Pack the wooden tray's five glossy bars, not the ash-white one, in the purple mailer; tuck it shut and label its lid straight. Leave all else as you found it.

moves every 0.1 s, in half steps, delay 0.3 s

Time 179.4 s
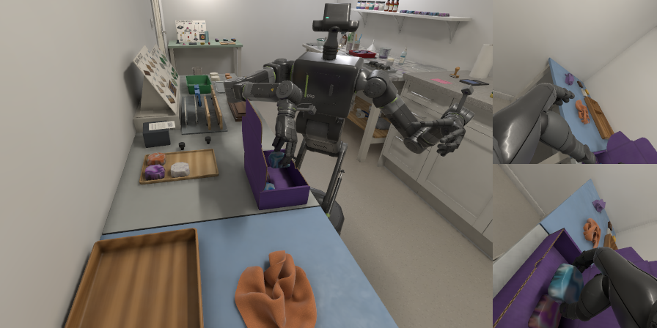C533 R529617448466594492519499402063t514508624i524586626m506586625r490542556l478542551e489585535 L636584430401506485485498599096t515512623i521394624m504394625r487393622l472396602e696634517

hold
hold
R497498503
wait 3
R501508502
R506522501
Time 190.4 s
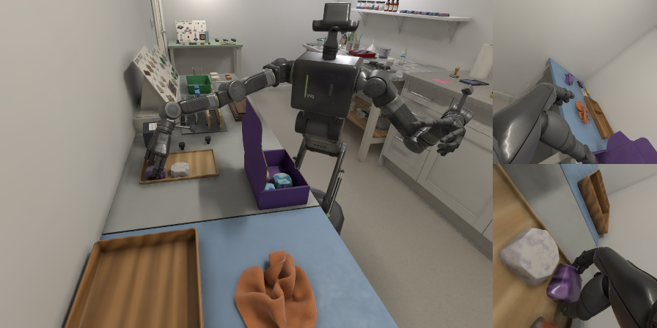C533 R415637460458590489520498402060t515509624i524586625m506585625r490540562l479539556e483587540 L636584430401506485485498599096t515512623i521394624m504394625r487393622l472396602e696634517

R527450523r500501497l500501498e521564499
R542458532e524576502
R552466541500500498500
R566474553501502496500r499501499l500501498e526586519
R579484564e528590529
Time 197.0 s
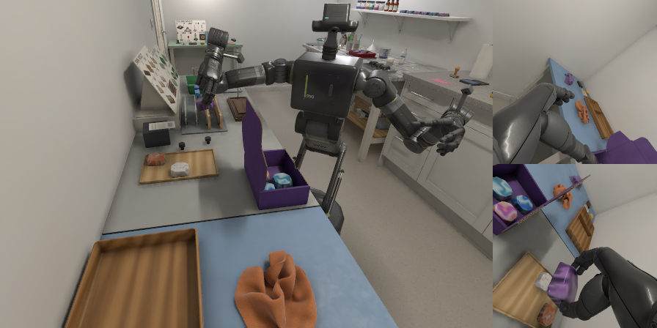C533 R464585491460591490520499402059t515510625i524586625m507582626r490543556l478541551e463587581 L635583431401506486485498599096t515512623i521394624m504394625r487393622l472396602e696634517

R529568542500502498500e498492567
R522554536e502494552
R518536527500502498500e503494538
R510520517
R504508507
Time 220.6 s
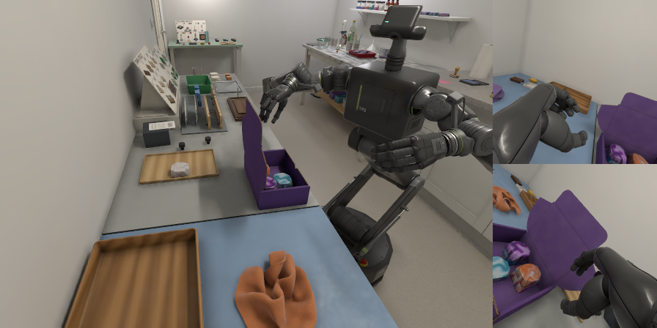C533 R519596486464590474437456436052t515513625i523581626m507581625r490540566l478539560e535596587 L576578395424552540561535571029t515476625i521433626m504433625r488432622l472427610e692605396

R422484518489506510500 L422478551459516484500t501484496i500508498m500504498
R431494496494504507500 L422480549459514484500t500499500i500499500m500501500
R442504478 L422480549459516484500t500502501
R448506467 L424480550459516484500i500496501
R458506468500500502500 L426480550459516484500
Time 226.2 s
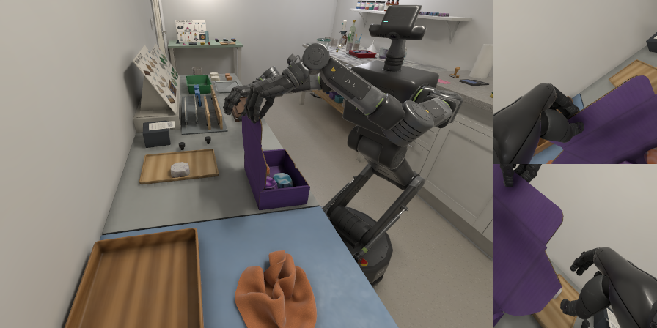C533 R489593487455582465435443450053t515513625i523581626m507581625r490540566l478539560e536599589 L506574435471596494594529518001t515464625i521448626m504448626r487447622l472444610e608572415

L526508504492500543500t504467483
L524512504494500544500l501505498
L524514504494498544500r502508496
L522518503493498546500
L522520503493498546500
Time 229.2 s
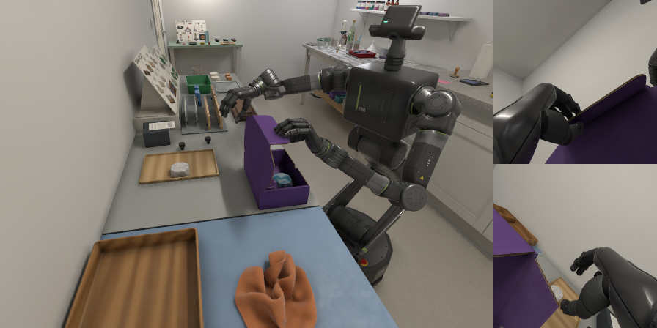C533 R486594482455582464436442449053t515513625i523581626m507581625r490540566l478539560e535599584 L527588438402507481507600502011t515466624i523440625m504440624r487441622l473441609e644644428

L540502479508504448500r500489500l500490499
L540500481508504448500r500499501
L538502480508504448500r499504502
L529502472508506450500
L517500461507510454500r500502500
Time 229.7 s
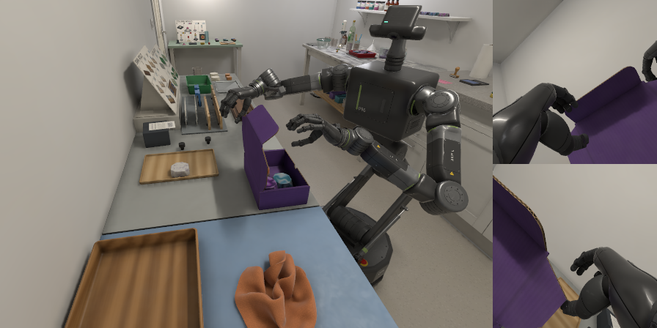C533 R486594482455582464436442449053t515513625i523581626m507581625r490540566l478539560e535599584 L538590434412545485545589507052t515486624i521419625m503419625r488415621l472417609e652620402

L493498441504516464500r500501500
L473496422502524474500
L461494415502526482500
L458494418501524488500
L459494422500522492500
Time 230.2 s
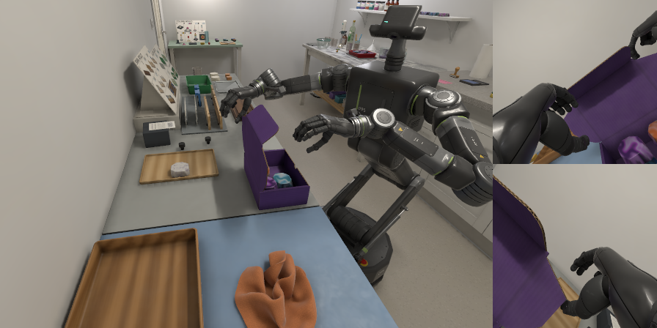C533 R486594482455582464436442449053t515513625i523581626m507581625r490540566l478539560e535599584 L541591424431572493572570505053t515487624i521419625m503419625r487419621l472417609e658598391

L459492422500522492500e469470501
L459492422500522492500e448500510
L454494427500522492500
L448498434500522492500
L441500453499520494500
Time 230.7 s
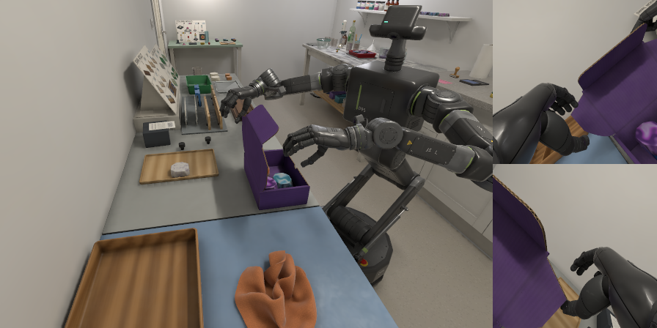C533 R486594482455582464436442449053t515513625i523581626m507581625r490540566l478539560e535599584 L531591404439579506578561490053t515487624i521419625m503419625r487419621l472417609e653588390

L439504479
L438508502498504500500
L439508514
L442508519
L449508523
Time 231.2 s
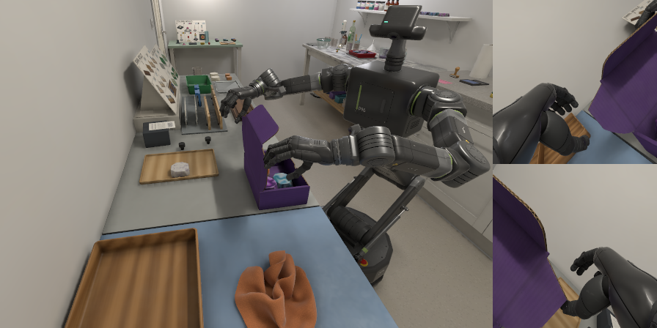C533 R486594482455582464436442449053t515513625i523581626m507581625r490540566l478539560e535599584 L517591392445582516579557478053t515487624i521419625m503419625r487419621l472417609e632588398

L460506521
L474504516
L486500509500500500500
L495498505
hold
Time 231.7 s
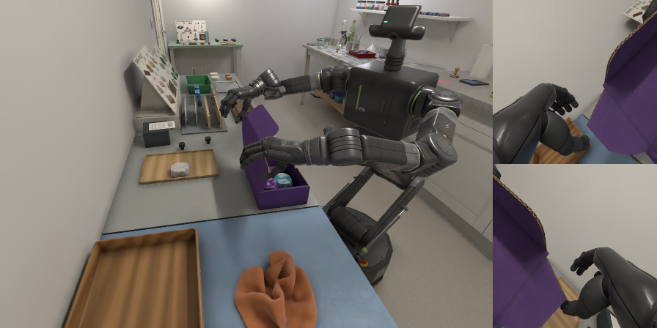C533 R486594482455582464436442449053t515513625i523581626m507581625r490540566l478539560e535599584 L504594397445582515579557478053t515487624i521419625m503419625r487419621l472417609e620587405

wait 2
L504498501
hold
R506496499 L505496503
R510496500 L509494506
R515494499 L514494510500500502500
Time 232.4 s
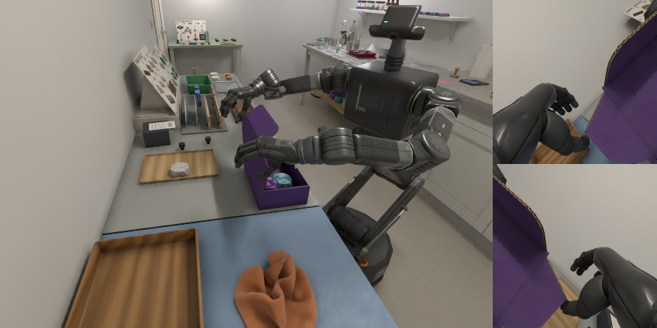C533 R486594482455582464436442449053t515513625i523581626m507581625r490540566l478539560e535599584 L503594398445582516579557478053t515487624i521419625m503419625r487419621l472417609e619587406

R518496500500502498500 L518494510
R523496499 L522496509
R527498500502500500500 L524498510500502500500e522502485
R529498499500496500500 L526500512500504500500e524502485
R530498497500496500500 L527498515500506500500
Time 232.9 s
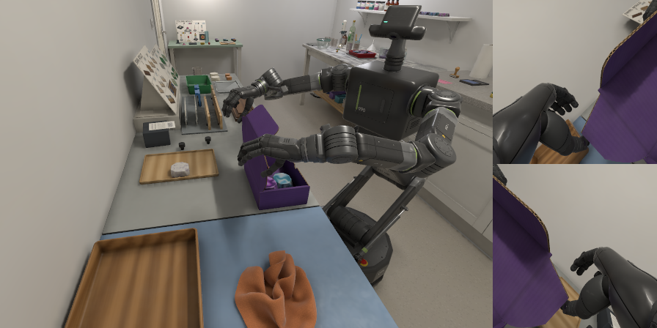C533 R489593482455582465435443450053t515513625i523581626m507581625r490540566l478539560e535599584 L505593399445582515579557478053t515487624i521419625m503419625r487419621l472417609e623588403

R532498493500494500500t502500500 L526498521500506500500
R533500489500492498500 L525500523500508498500t502500500
R535500484500490498500t504501500 L526500529500510498500
R534500477503488497500t506502500 L523500534501512496500t505499500
R534502469503484497500t508504500 L517502541501516496500t507497500
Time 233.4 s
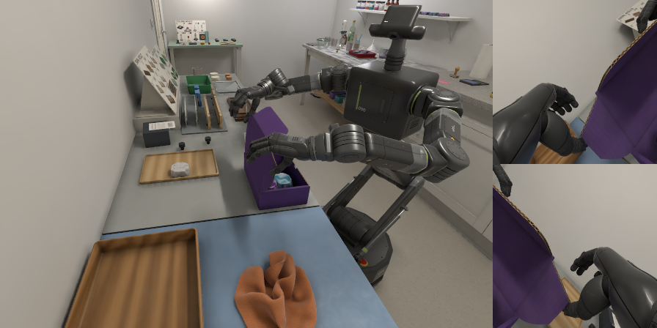C533 R496594481456582463437443447055t511511624i523581626m507581625r490540566l478539560e535600585 L511594403446582517578557474055t511489624i521419625m503419625r487419621l472417609e629589400

R529506464503480497500t510505501 L510506544499520496500t509496501
R521510462503478497500t509505501 L505508547499522496500t508496501
R519510461503476495500t506505500 L503510546497524495500
R521508462505474495500e494488484 L503508546497528493500t504496500
R526508467505474497500t504504500 L511508542497526493500
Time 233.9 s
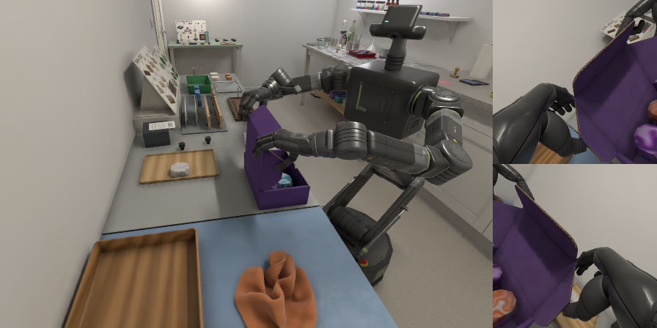C533 R503595474464584460444446437054t516512624i523581626m507581625r490540566l478539560e534600582 L515595411451584524575554462054t515488624i521419625m503419625r487419621l472417609e629591400

R532512479502480499500 L521512534499518496500
R537518490500490498500t502505500i501499500 L531518524498510500500i500500501
R541524500t501505500 L539522516500504500500
R542528504 L540526512t502497500
R544530506t502503500 L540528512e541520481
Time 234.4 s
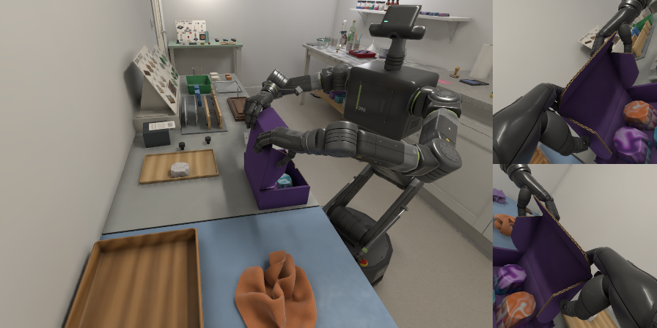C533 R509598468474587457455450426053t517513624i523581626m507581625r490540566l478539560e534599580 L519599420459587529570550449053t517487624i521419625m503419625r487419622l472417609e627592401

R542530506t502502500 L538530511
R539532507 L539532509t502498500
R537536507t502501500 L537534509
R535536506 L533534508
R530534505 L527532506i500502499
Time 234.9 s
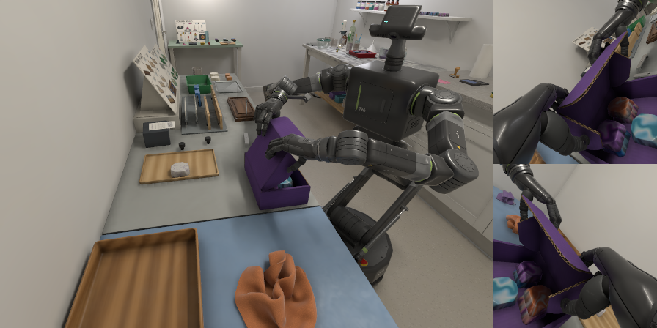C533 R519606469474587457455450426051t516515624i524581626m507581625r490540566l478539560e536604582 L528606422460586530569550448053t516486624i521418626m503419625r487419621l472417609e637597397

R521528505t502501500i500498499 L519526505
R514520503t502501500 L514518503t502499500
R508512502t502501500 Li500503500
Ri499497500
hold
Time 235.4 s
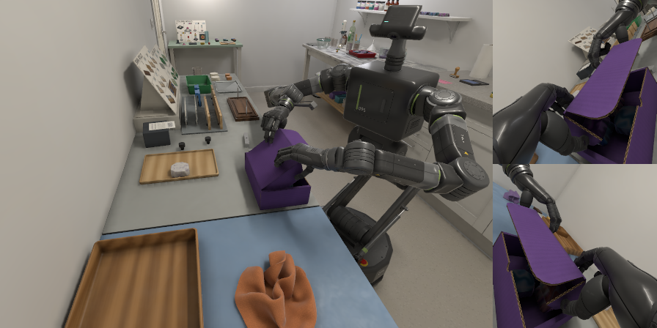C533 R525613470474586457455450426053t515513624i524582625m507581625r490540566l478539560e538609584 L534613424459586530569551449053t515487624i521418625m503419625r487419622l472417609e644602396

Ri499497501 Li500503500
Rt502500500i500498501m500501500 Lt502500500i500501500m501498500r500498500l501498500
Rt502499500 L503494497t502505500i500496500m501494500r500494500l501497501
L504488491t502506500i500495500r500494500
Rt502500500 L508468483t502506500l500499500
L511446478l500497499
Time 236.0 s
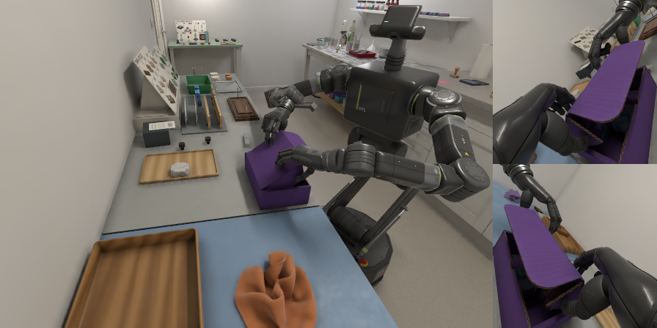C533 R525614470474587457455450426054t515512624i523582626m507582625r490540566l478539560e538609584 L534614424460586530569550448056t515489624i521418625m504418625r487417622l472415609e644602396

L514424483t499501500e501458488
Ri500499500 L516410494499496496500t498499500
L516420510496488489500
L515444524492480480500
L514474536490472473500
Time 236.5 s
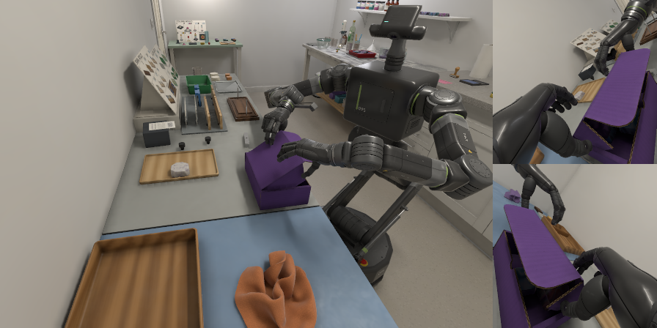C533 R525614470474587457455450426056t515511624i524582626m507582625r490540566l478539560e538609584 L536603420460586530569550449067t516495624i521413625m504413625r487412622l473410609e644595394

L513490542489468469500
L512502546489464469500
L511504548489464467500
L511504548487464466500
L509502547487464466500
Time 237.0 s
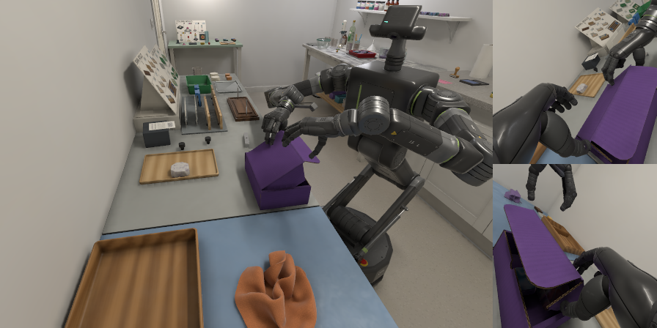C533 R525614470474587457455450426056t515511624i524582626m507582625r490540566l478539560e538609584 L540594426474595517587531462066t515494624i521413625m504413625r487412622l473410609e644581392

L508504545489462469500
L506508545490462471500
R501496506t502502501 L501518548492462480500
R497494514i500499500 L495526548495462488500e457480527
R485492519505500497500i500499499 L494528542499468496500e466486523
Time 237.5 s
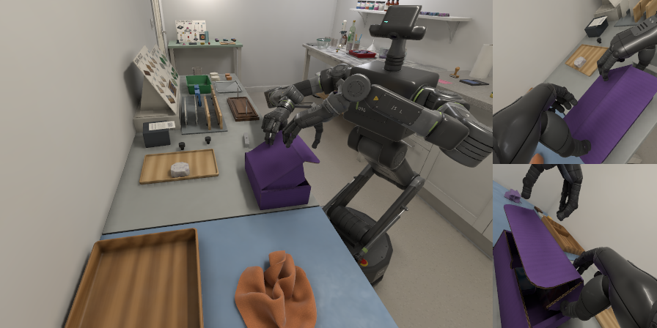C533 R525614470474587457455450426056t515511624i524582626m507582625r490540566l478539560e538609584 L543596437498600503600502490066t515494624i521413625m504413625r487412622l473410609e632570397

R473490520512498493500t501501500 L495522532500476498500e473494518
R453492509524500487500 L496512518500486500500
R437502497533500481500t499499499 L500506508
R428504485539500476500i500500501 L501504502500498500500
R424506482541500475500t499499500i500501501 Li500499501m500500501
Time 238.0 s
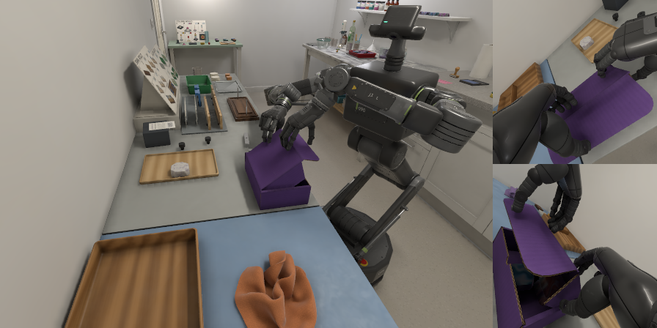C533 R521613474477590462454456423054t517513625i524582625m507582625r490540566l478539560e536604585 L541601446506600501598494517066t515494624i521413625m504413625r487412622l473410609e624567402

R434512482538500478500 Lm499500501
R446520483531498481500t499500500e488466429
R466534488521500489500
R481542491512500495500 Li500501500m500501500
R497546493
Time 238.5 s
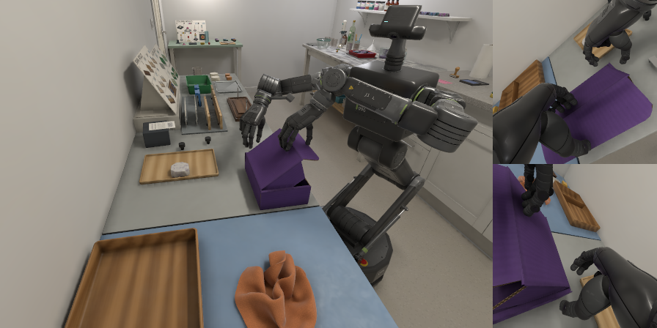C533 R504616472496600493449492414056t516511625i524582626m507582625r490540566l478539560e531593568 L541602447505600501598495519067t515494624i521412626m504412625r487412622l473410609e624567403

R503538495 L504498501m500502500
R507526496 Li500501499
R507516497
hold
Lm500503500
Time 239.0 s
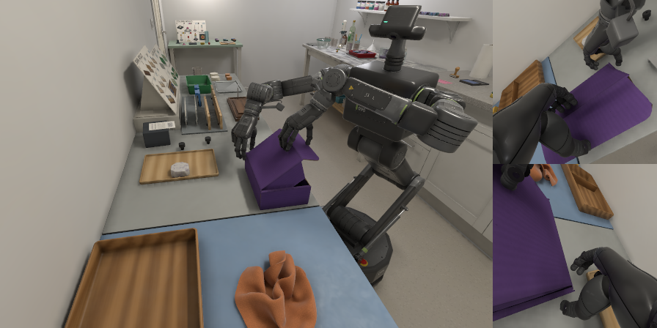C533 R501627470501600501449501414055t515512624i524583626m507582625r490540566l478539560e532596564 L541602447505600501598495519067t515494624i521412626m504411626r487412622l473410609e624567403

hold
R502498500
Lm500504499
L502500500500500502500
R506496501 L502500500498500510500
L502502499498500518500m501503500
R508496502498502501500 L500504498495500530500
L497508497494500535500m500499500
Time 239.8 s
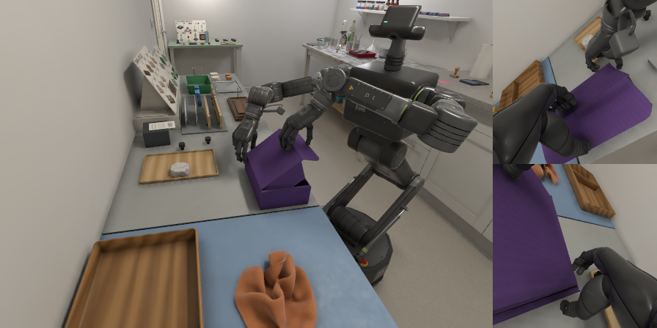C533 R501628469500600501449501414055t515512624i524583626m507582625r490540566l478539560e532597565 L541602447504600500598496519066t515494624i521413625m504413625r487412622l473410609e625568402

L494514499494500534500m500498500
L488520497496500526500m500498500
L482526496498500516500t500498500
L479530495499500506500t500497500
L476530496501500496500t500496500
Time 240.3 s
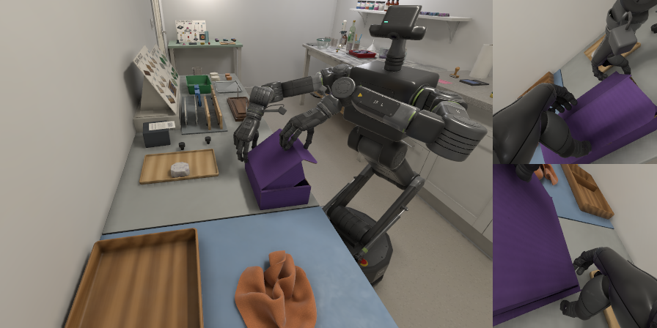C533 R502628470500600499448499414055t515512624i524583626m507582625r490540566l478539560e532597565 L539605446480598496596520519067t515496624i521413625m504414625r487412622l473410609e630574398

L476530496502500490500t500496500
L478530497502500490500e481502512
L486530497500500498500t500495501
L500532500498500508500
L512532501497500514500t500493501i500500501m499499501
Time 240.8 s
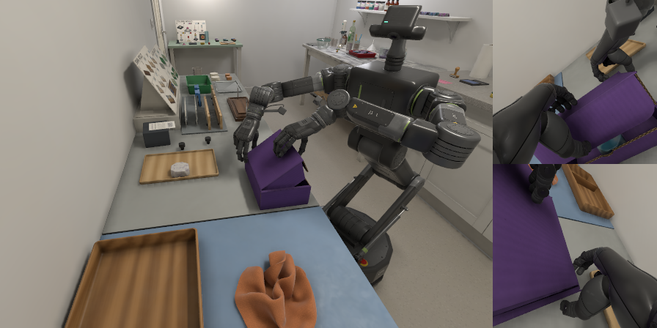C533 R502628470500600500448500414055t515512624i524583626m507582625r490540566l478539560e532597565 L534612445480598497596520519068t515496624i521413625m504413625r487412622l473410609e627577400

L516526502497500512500
L514518503498500508500t500495500i500504500m500502500r500503500l500503500
L508512502t500493500i500508500m500505500r500506500l500506500
L504508501
Li500507500r500501500
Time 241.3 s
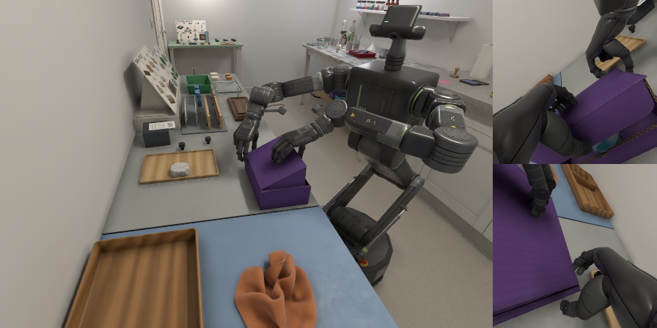C533 R502628470500600500448499414055t515512624i524583626m507582625r490540566l478539560e532597565 L534618445474596495595527518071t515496625i521411625m504410625r487412622l473410609e629582399

hold
hold
hold
R500488502 L508508502501500494500t500495500i500504500m500503500
R497478503 L514512501502498490500t500499500i500501500m500501500
R493462504 L522512503503498488500t500499500
